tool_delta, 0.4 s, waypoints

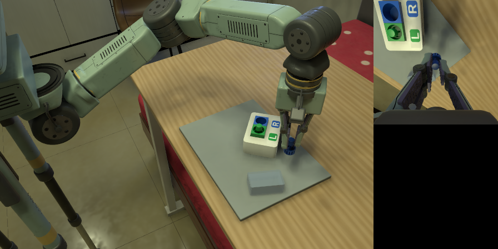R 183 520 492, 0 100 1, 95 0 -33, 12. Base. Camera 627, -6 68 73, 100 9 0

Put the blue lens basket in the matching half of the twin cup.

R564441475501500500497 B500500500
